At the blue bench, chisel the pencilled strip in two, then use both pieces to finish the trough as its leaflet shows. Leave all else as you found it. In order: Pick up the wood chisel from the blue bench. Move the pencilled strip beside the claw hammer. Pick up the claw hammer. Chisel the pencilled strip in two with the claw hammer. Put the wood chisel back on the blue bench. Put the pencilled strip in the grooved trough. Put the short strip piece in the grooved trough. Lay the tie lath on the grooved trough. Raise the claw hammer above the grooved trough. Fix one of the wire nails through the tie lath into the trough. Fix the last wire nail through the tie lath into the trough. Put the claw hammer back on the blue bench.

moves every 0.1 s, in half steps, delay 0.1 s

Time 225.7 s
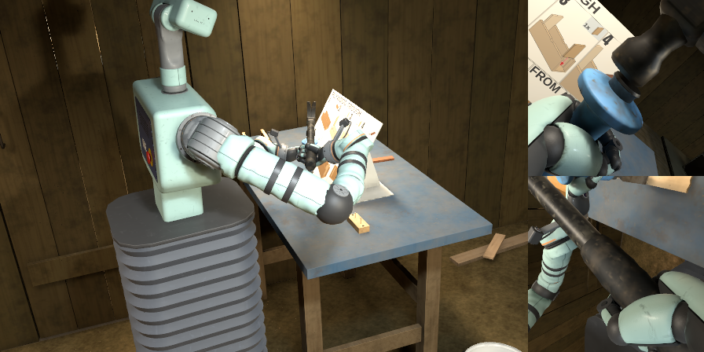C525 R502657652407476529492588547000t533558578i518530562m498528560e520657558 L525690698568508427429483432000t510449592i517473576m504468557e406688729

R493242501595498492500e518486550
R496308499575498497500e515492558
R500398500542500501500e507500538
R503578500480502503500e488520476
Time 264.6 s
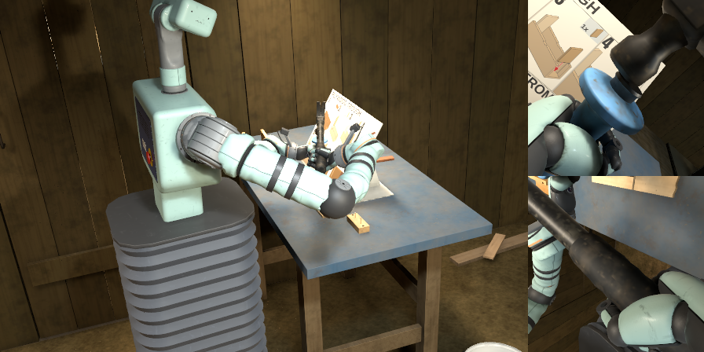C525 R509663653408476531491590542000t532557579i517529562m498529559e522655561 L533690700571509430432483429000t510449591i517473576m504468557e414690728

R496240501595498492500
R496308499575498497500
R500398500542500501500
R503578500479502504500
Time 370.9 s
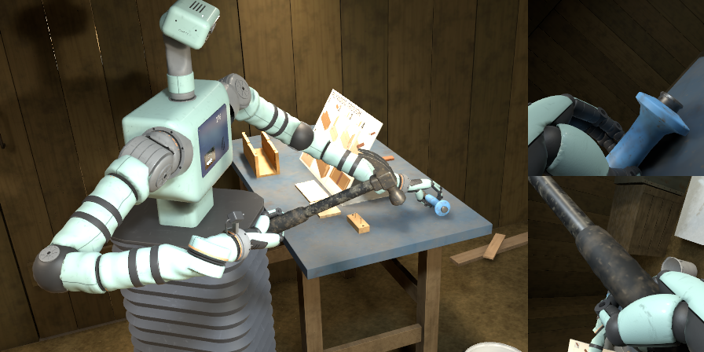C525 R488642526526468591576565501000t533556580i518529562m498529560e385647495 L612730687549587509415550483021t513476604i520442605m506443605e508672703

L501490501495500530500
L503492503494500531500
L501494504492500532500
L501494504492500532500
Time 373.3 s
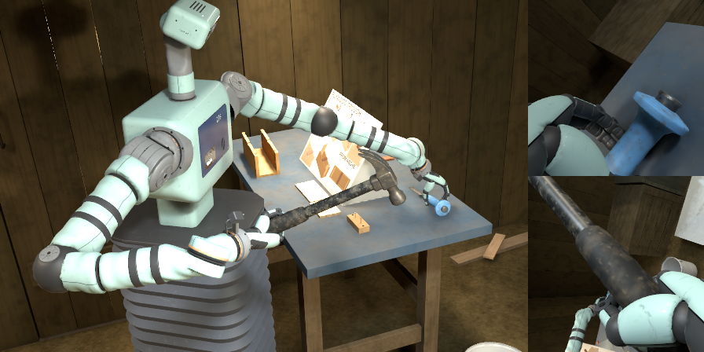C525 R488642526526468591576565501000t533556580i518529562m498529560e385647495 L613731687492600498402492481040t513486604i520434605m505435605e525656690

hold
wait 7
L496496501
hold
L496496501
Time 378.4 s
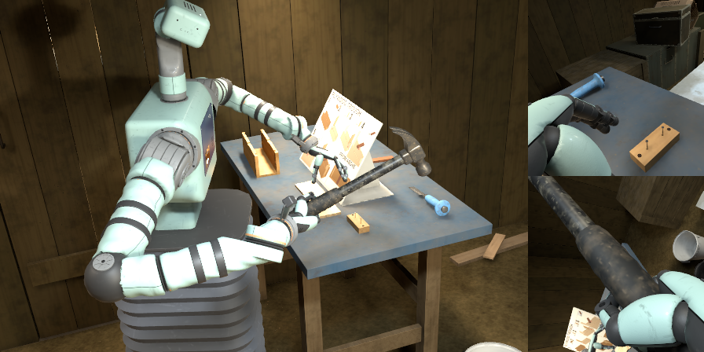C525 R505642543500468595573565522000t533556580i518529562m498529560e415647484 L527703688502584446400500497081t512510603i520413605m506411605e442644747

B492495565
R497494500 B493495558
B494496549
B496497537
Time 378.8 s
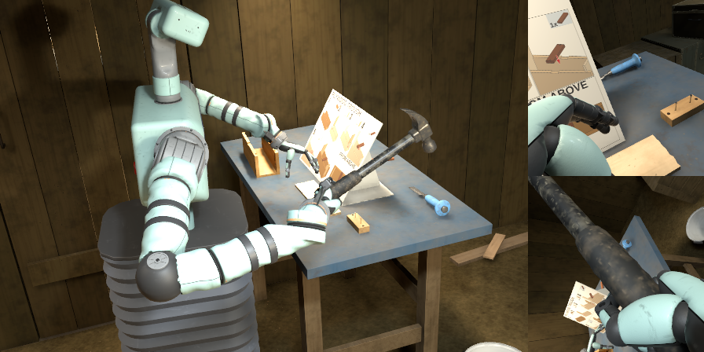C525 R515642557481469593567565536000t533556580i518529562m498529560e438646481 L507704704513584447403500477081t512510603i520413605m506411605e412644745

B497498523
B499499510
hold
hold
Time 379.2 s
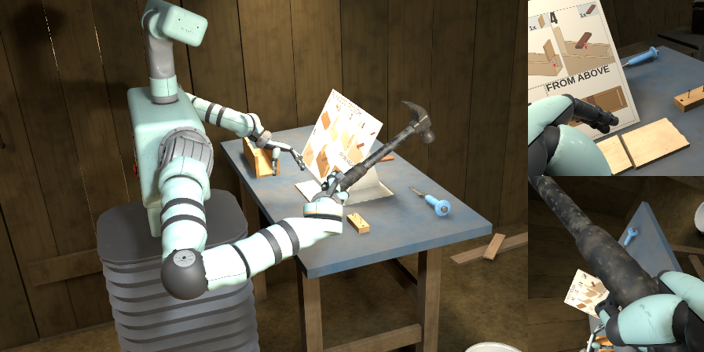C525 R518642563473469591564565541000t533556580i518529562m498529560e447646482 L498703709517584448405500469081t512510603i520413605m506411605e401644742

hold
hold
R496494501503500492500
hold
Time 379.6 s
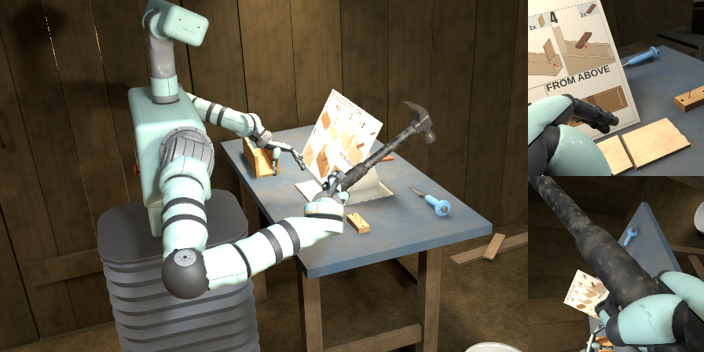C525 R518642564474469591564565541000t533556580i518529562m498529560e447646482 L499704709517584448405500469081t512510603i520413605m506411605e401644742

hold
Lm500501500
Li498498499m499513500
Lt500501500i495498499m498539487
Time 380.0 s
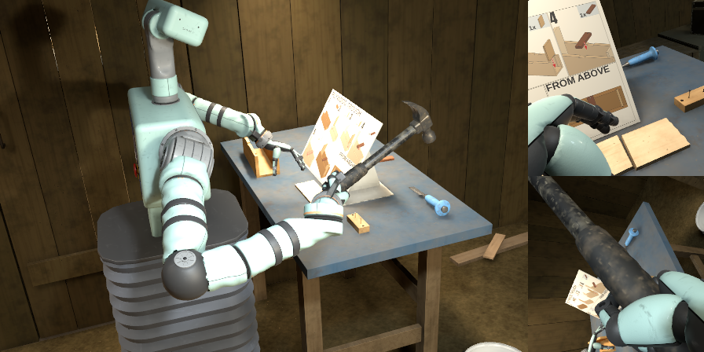C525 R518642564474468591564565541000t533556580i518529562m498529560e447647482 L499704709517584448405500470081t512510603i520413605m506412605e401644742

Li494498499m499546470
Li495498499m501535461
Lm501515470
hold
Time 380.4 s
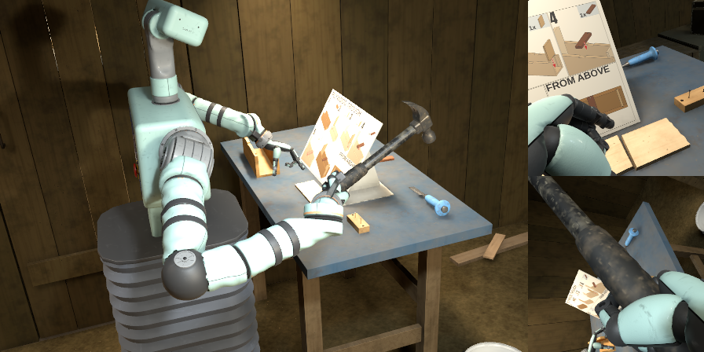C525 R518642564474468591564565541000t533556580i518529562m498529560e447647482 L499704709517584448405500470062t512511603i513412604m505461572e401644742

hold
hold
L512524524
L526554547
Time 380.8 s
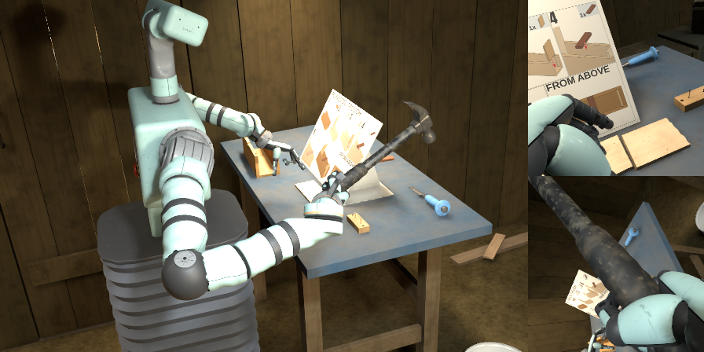C525 R518642563474468591564565541000t533556580i518529562m498529560e447647482 L499704710517584448405500470061t512511603i513412604m505463563e401644742

L533562557
L533562557e536548488
L532562558
L527560554
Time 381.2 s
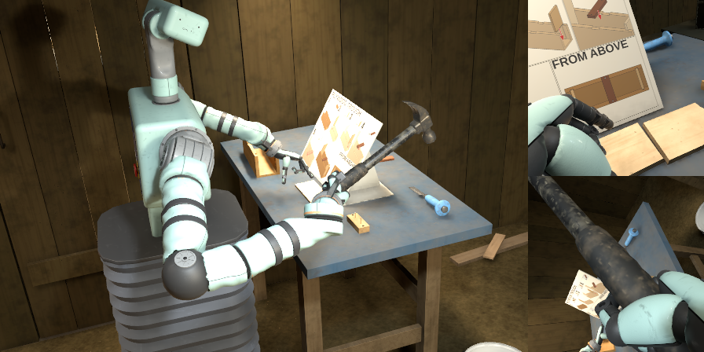C525 R518642564474468591564565541000t533556580i518529562m498529560e447647482 L507719722516584448405500470061t512511603i513412604m505463563e409652741

L516546534
L504530513
L497524503
L497522500
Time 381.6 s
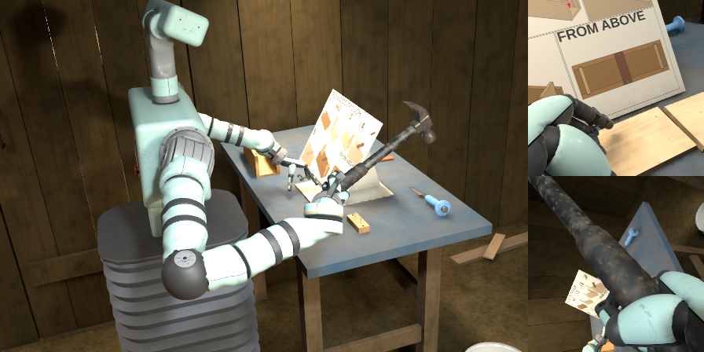C525 R518642564474468591564565541000t533556580i518529562m498529560e447647482 L510728728517584448405500470061t512511603i513412604m505463563e414662736

L493518498
L489512497
L483504497
L479498495
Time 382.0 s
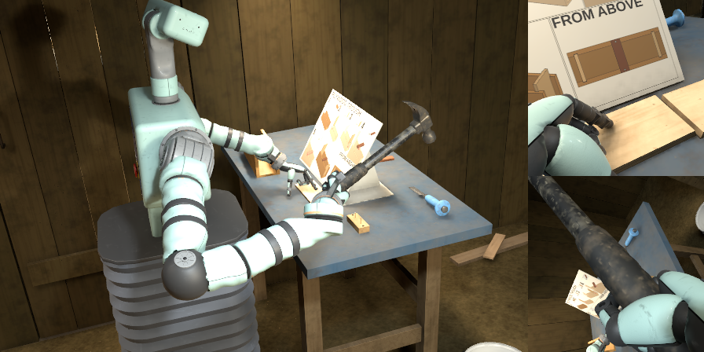C525 R518642564474468591564565541000t533556580i518529562m498529560e447647482 L509732727517584448405500470061t512511603i513411604m505463563e414665734

L479496493
L483494494
L494486503
L508478514
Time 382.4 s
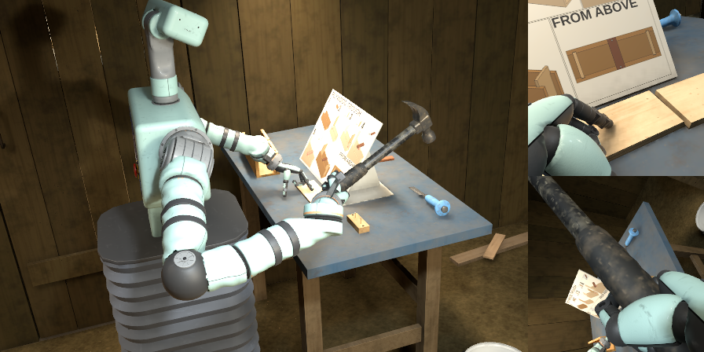C525 R518642564474468591564565541000t533556580i518529562m498529560e447647482 L505732726517584448405500469061t512511603i513411604m505463563e410664735

L519474523
L524474527
L515482516
L504492504
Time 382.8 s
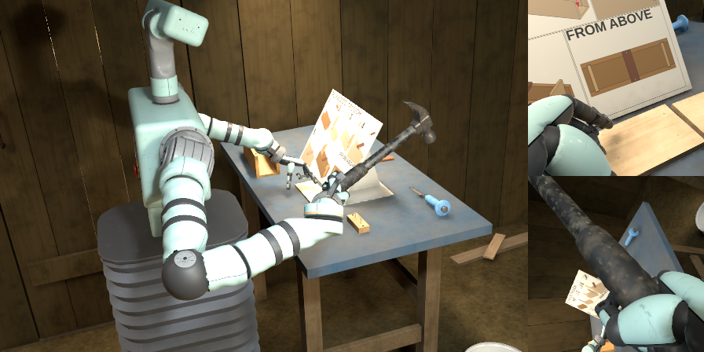C525 R518642564474468591564565541000t533556580i518529562m498529560e447647482 L510727731517584448405500470061t512511603i513411604m505463563e413662736

hold
hold
L516504496
L534512492
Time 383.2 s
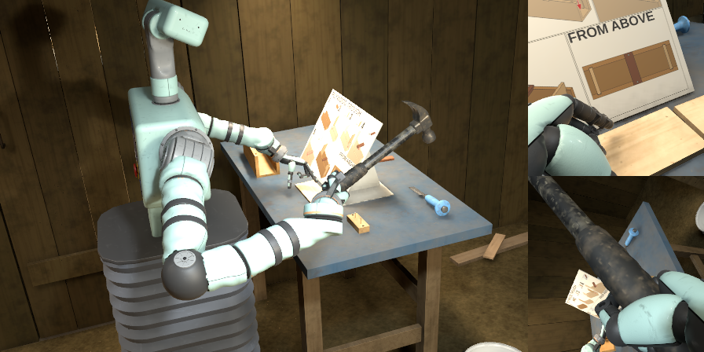C525 R518642564474468591564565541000t533556580i518529562m498529560e447647482 L511727731517584448405500470061t512511603i513411604m505463563e414662736

L528514492
L513514496500500500500
L503514500
L499510501
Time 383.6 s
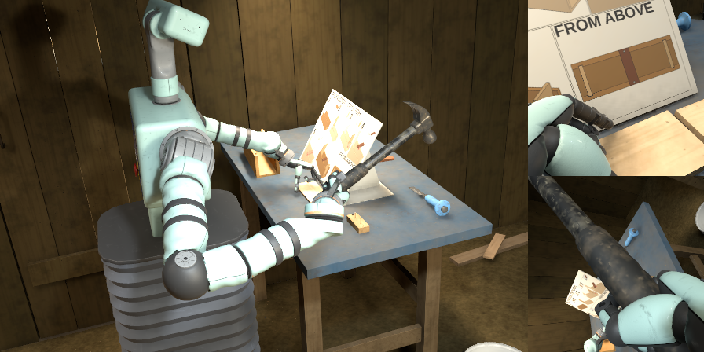C525 R518642564474468591564565541000t533556580i518529562m498529560e447647482 L516731730516584448405500470061t512511603i513411604m505463563e420666734

L497506500
L496504501
L494502500
L490498498
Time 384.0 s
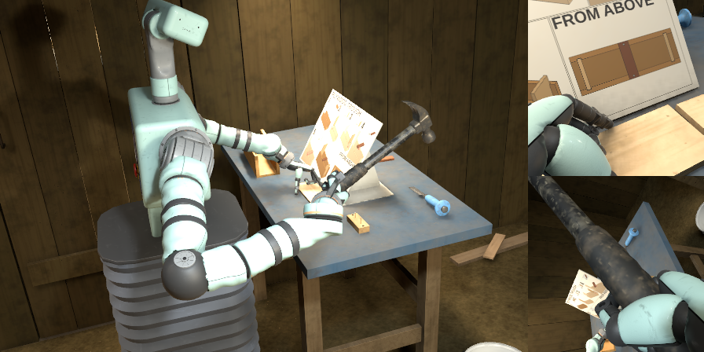C525 R518642564474468591564565541000t533556580i518529562m498529560e447647482 L516733730517584448405500470061t512511603i513411604m505463563e421668733

L485496496
L482496495
L482496495
L486496497
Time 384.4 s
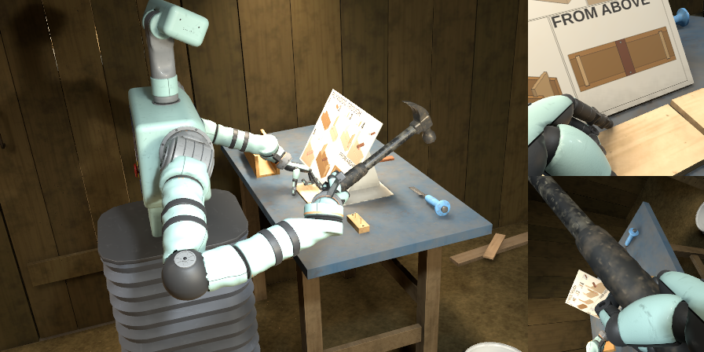C525 R518642564474468591564565541000t533556580i518529562m498529560e447647482 L513733729517584448405500470061t512511603i513411604m505463563e418667733

L493492504
L500488514
L501486518
L497486517
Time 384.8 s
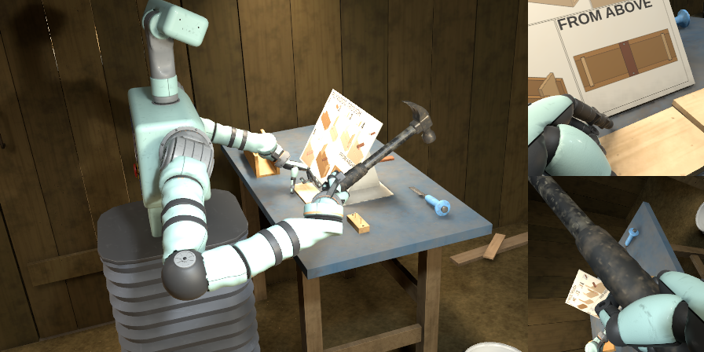C525 R518642563474468591564565541000t533556580i518529562m498529560e447647482 L512731731517584448405500470061t512511603i513411604m505463563e417666734

L496488510
L496494504
hold
hold
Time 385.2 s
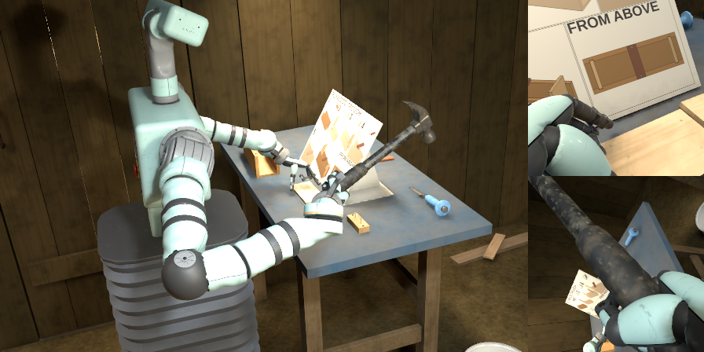C525 R518642564474468591564565541000t533556580i518529562m498529560e447647482 L512730733517584448405500470061t512511603i513411604m505463563e417665734

hold
hold
hold
L499498501
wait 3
L499506499
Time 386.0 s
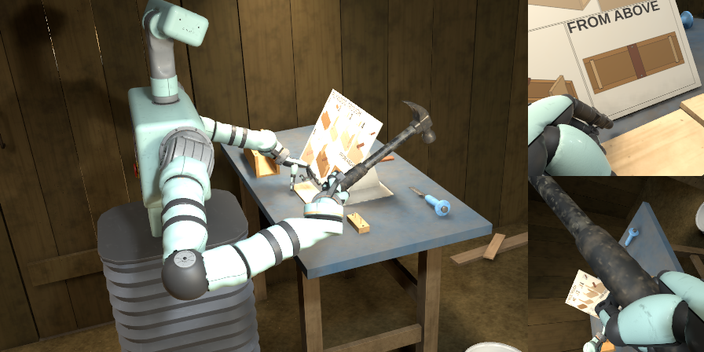C525 R518642564474468591564565541000t533556580i518529562m498529560e447647482 L512730733517584448405500470061t512511603i513411604m505463563e417666734

L500514500500498500500
L499516501
L497514500
hold
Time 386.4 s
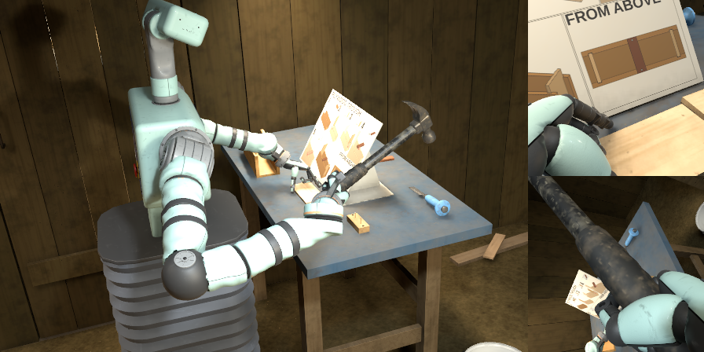C525 R518642564474468591564565541000t533556580i518529562m498529560e447647482 L513733733517584448405500469061t512511603i513411604m505463563e418668733

L497500500
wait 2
Lt500497501i500502501
Lt500492501i500508501
Lt500488501i500511501
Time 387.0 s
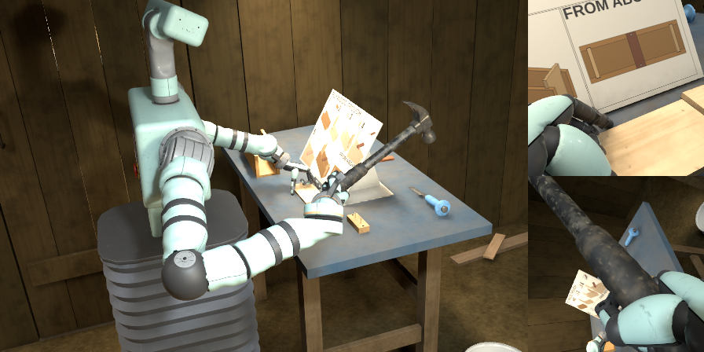C525 R518642563474468591564565541000t533556580i518529562m498529560e447647482 L512734733517584448405500469060t513510603i513412604m505463563e418668732

Lt500492501i500507501
Lt499493500i500507500
Lt498497501i499503501
Lt499490501i500510501m500500498
Lt499483501i500517501m500500497
Lt499477500i500522500
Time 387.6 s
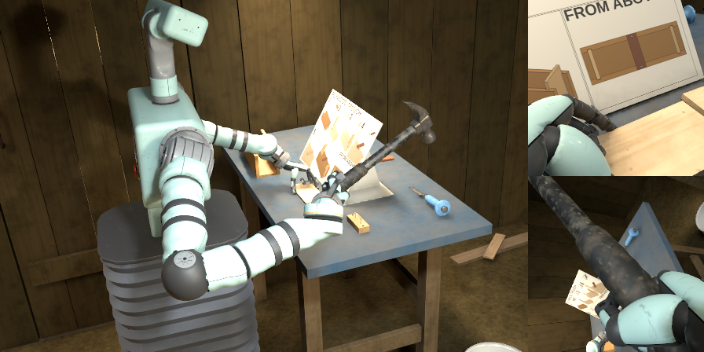C525 R518642563474468591564565541000t533556580i518529562m498529560e447647482 L513734733517584448405500469048t514502605i513420605m505463562e418668732

Lm500500497
Li500522500
Lm501500497
Li501522500
hold
Lm500500497
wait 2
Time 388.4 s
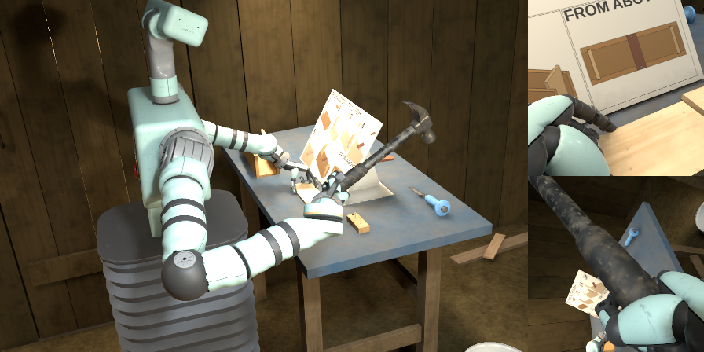C525 R518642563474468591564565541000t533556580i518529562m498529560e447647482 L513734733517584448405500469046t514501605i513421605m506463556e418668732

L499488499514500506500m500500498
L499476496527500510500
L500468494530500510500
L499466493530502510500
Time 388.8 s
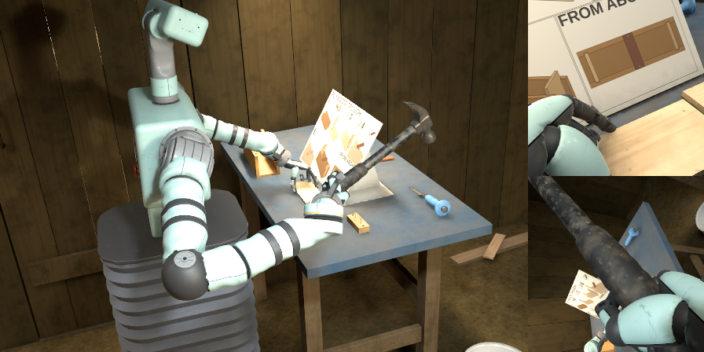C525 R518642564474468591564565541000t533556580i518529562m498529560e447647482 L513732733514589457405500469046t513501604i513421605m506463553e418662736

L499464490531502509500
L500466489532500510500t502479500m500499499e506486506
L502470490532500510500
L503472489530500510500
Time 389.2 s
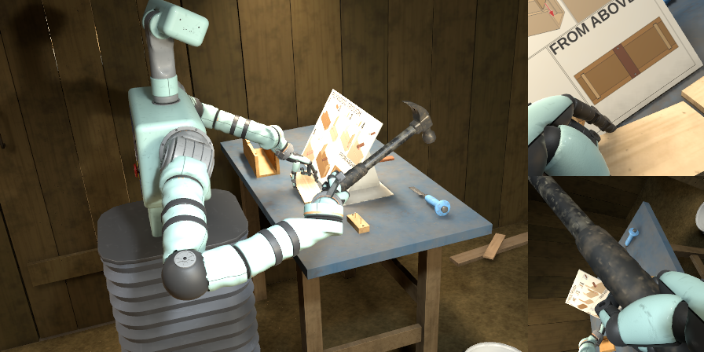C525 R518642564474468591564565541000t533556580i518529562m498529560e447647482 L513725731506598480405500469046t513501604i513421605m506463553e419655740

L504474485530500510500
L504474485532500510500
L504476485532500510500
L505478482531500512500
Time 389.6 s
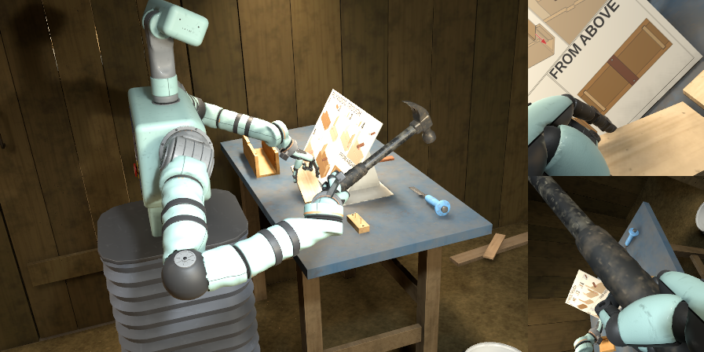C525 R518642564474468591564565541000t533556580i518529562m498529560e447647482 L514720729499600503405500469047t513501604i513421605m506462552e422656739

L505478479531500512500
L506480477532500510500
L506484475532500510500
L506484475531500512500
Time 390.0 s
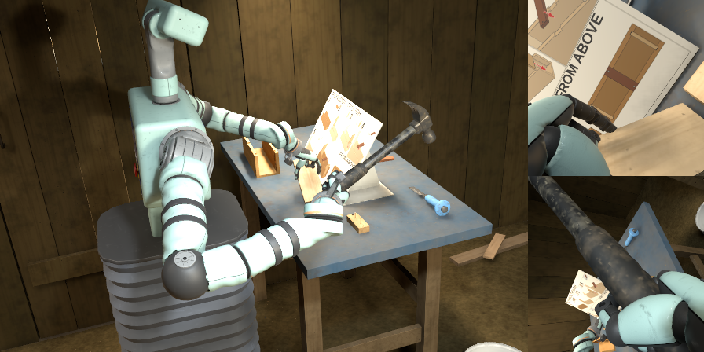C525 R518642563474468591564565541000t533556580i518529562m498529560e447647482 L515716726491596527405500469047t514501604i513421605m506462552e429660736

L506486475531500512500
L506488475532500510500
L506490472532500510500
L506490472531500512500
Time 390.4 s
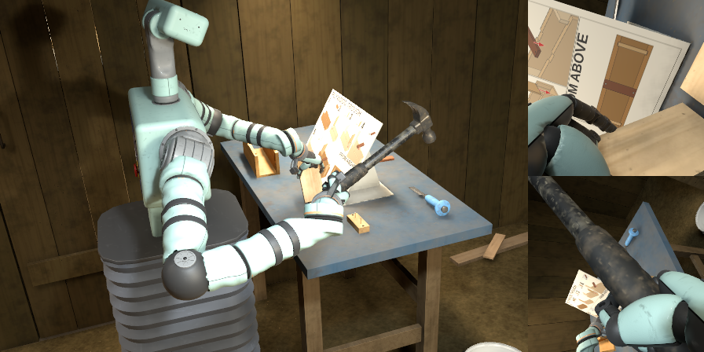C525 R518642563474468591564565541000t533556580i518529562m498529560e447647482 L516713721484585549405500469047t514501604i513421605m506462552e438666730

L506494472531500512500e542524462
L507496473532500510500
L507496473531500509500
L506492475530500510500
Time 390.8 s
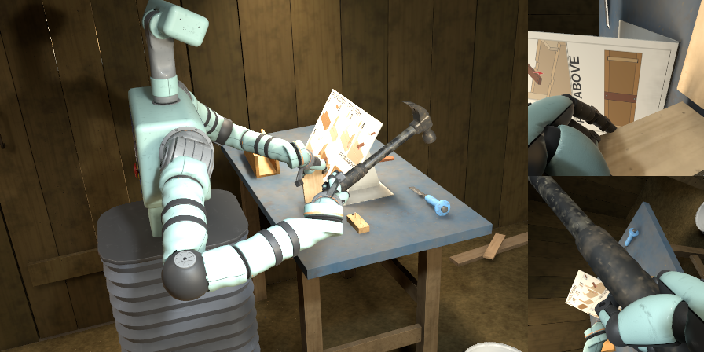C525 R518642563474468591564565541000t533556580i518529562m498529560e447647482 L518712715477569568405500469047t514501604i513421605m506462552e446671722

L503472480522500509500
L500446489514500503500
L493426507507500502500e501494504
L487414524e494486520
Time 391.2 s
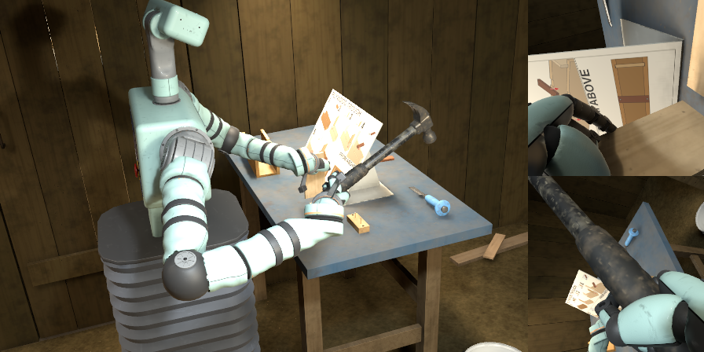C525 R518642563474468591564565541000t533556580i518529562m498529560e447647482 L520705711474556579405500469047t514501604i513421605m506462552e451675715

L484412535e490486524
L480420542e484484527
L474444556
L465468570501502499500
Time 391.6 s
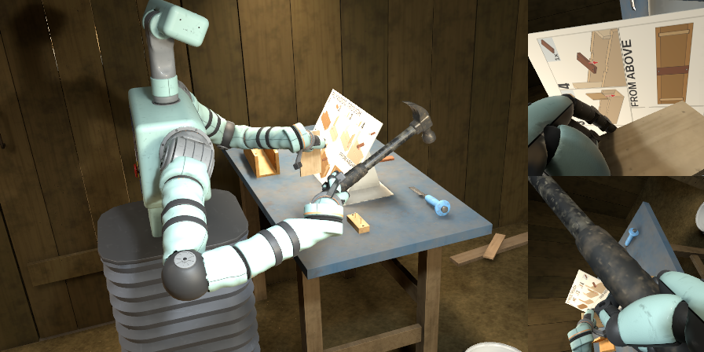C525 R518642563474468591564565541000t533556580i518529562m498529560e447647482 L517687717474555579405499469047t514501604i513421605m506462552e448672720

L459484581
L455492588e440436567
L455496591500502500500
L456498590
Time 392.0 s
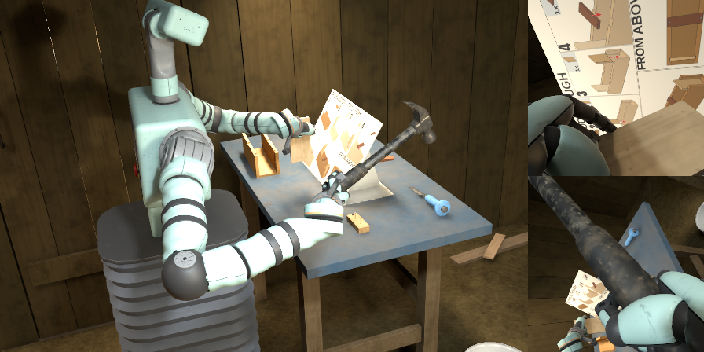C525 R518642563474468591564565541000t533556580i518529562m498529560e447647482 L509683734475555580405500470047t514501604i513421605m506462552e436661734

L456496587500502500500
L456496587500502500500
L456496587500502500500
L455496588500502500500e447422518
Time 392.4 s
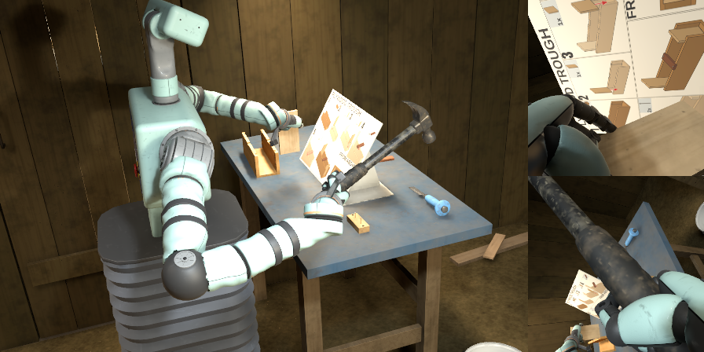C525 R518642563474468591564565541000t533556580i518529562m498529560e447647482 L500683754476554581404500472047t514501604i513421605m506462552e422646743

L455496588500502500500
L455496588500502500500
L456496587499504499500
L456496587
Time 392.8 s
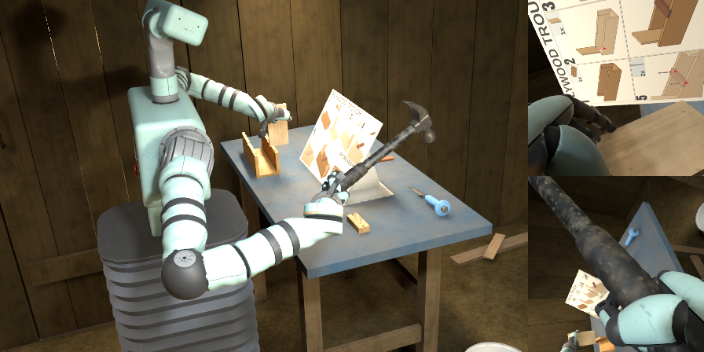C525 R518642564474468591564565541000t533556580i518529562m498529560e447647482 L491683774478554581404500473047t514501604i513421605m506462552e411630746

L456496587500502500500
L456496587500502500500
L455496586
L455496586499504499500
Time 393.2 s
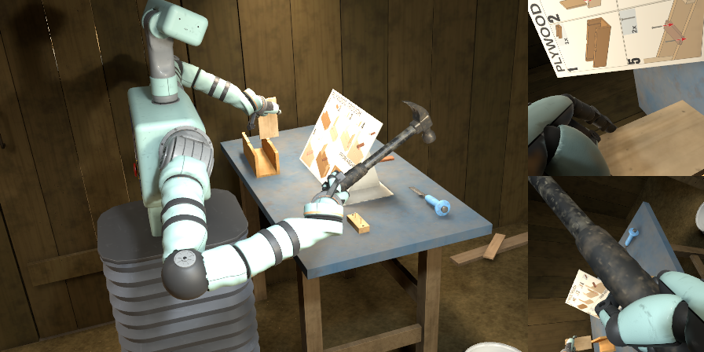C525 R518642564474468591564565541000t533556580i518529562m498529560e447647482 L482683794479554581403500475047t514501604i513421605m506462552e406620746

L456494587
L456496584500502500500
L461500577500502500500
L466504566
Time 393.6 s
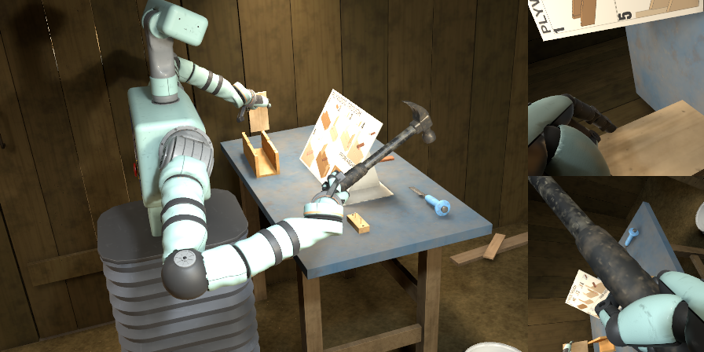C525 R518642564474468591564565541000t533556580i518529562m498529560e447647482 L473683813481555582403500477047t514501604i513421605m506462552e404617745

L475508546
L483514531
L485516525
L488514522
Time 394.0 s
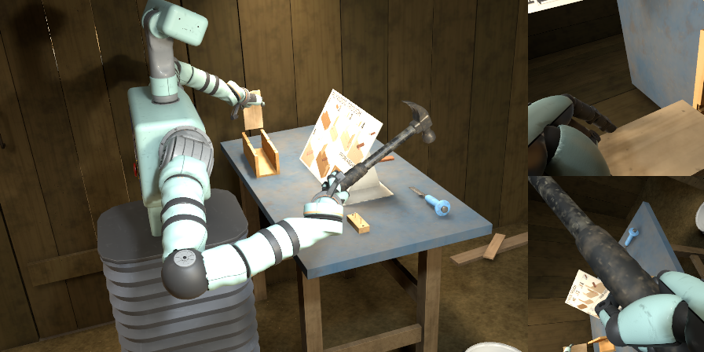C525 R518642564474468591564565541000t533556580i518529562m498529560e447647482 L468685825482555582402500478047t514501604i513421605m506462552e404622745

L493506513
hold
hold
hold
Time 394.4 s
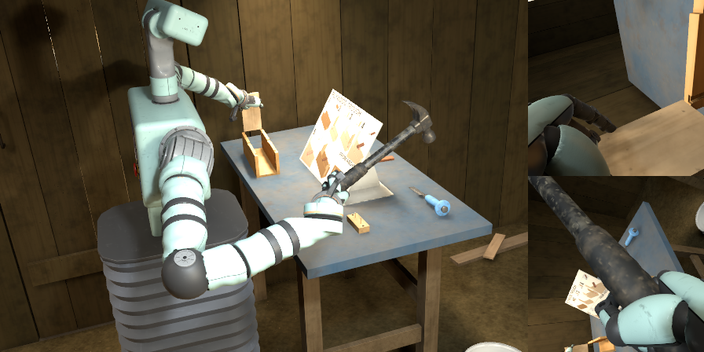C525 R518642564474468591564565541000t533556580i518529562m498529560e447647482 L467688828482555582402500478047t514501604i513421605m506462552e405625746

hold
hold
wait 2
L499502499503502500500
L500506497506504500500
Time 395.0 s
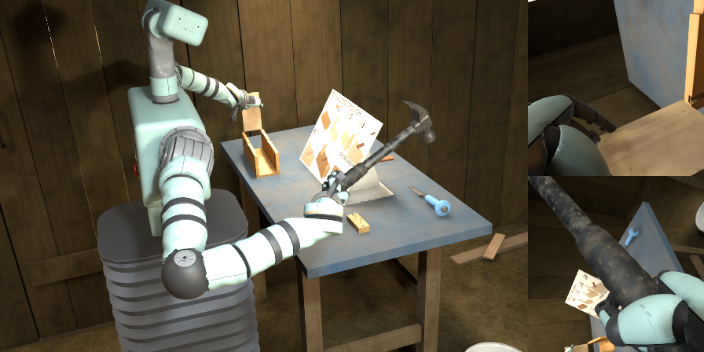C525 R518642564474468591564565541000t533556580i518529562m498529560e447647482 L467688828482555582402500478047t514501604i513421605m506462552e405625746

hold
L496498499503502500500
hold
hold
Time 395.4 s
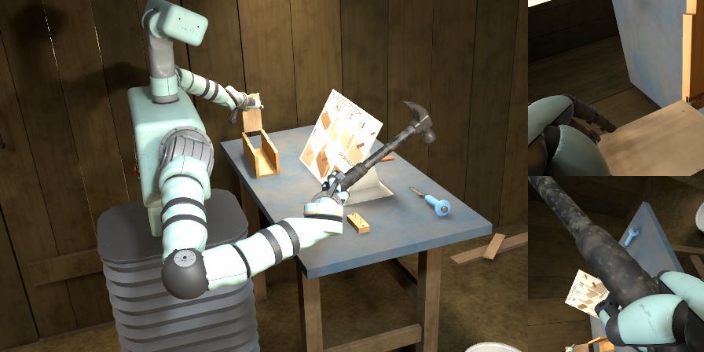C525 R518642564474468591564565541000t533556580i518529562m498529560e447647482 L467689828483552584402500480047t514501604i513421605m506462552e404627745

L499500499
L500502500
L500504500
L499504499
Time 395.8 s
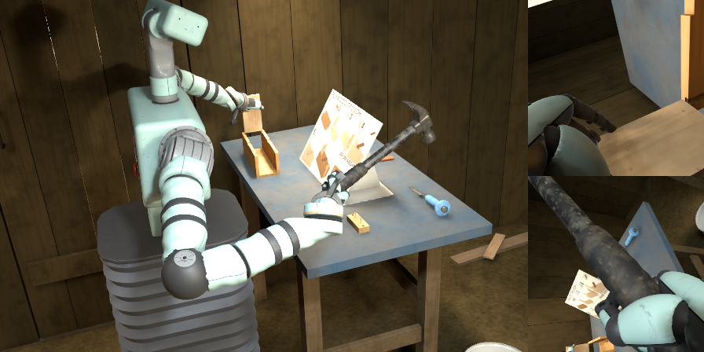C525 R518642564474468591564565541000t533556580i518529562m498529560e447647482 L467690828483552584402500480047t514501604i513421605m506462552e404628745

L496502499500496500500
L494500497500494500500
L499498499500494500500
L501498501
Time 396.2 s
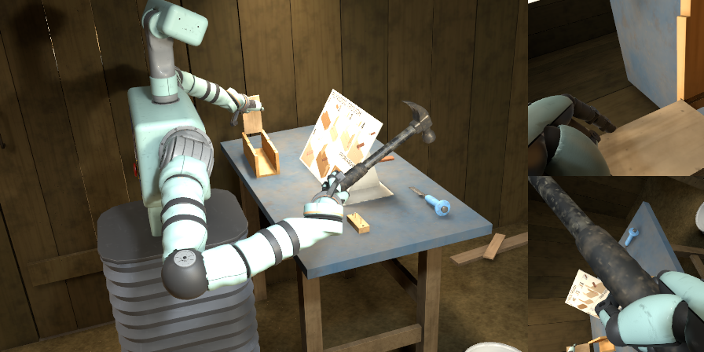C525 R518642564474468591564565541000t533556580i518529562m498529560e447647482 L467691828481552583403500477047t514501604i513421605m506462552e405629745

hold
L499496499501502499500
L494498497501504499500
L492498497499506499500t502478500i500521500
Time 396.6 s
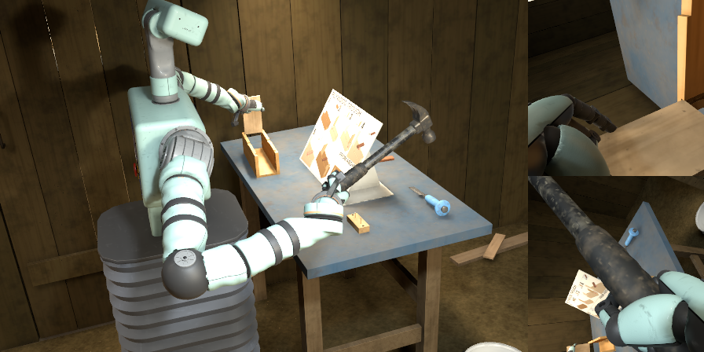C525 R518642564474468591564565541000t533556580i518529562m498529560e447647482 L468691828481552583403501478047t513501604i513421605m506462552e405630745

L494498497499506499500
L499496499500506500500
L500496500500506500500
L501498501
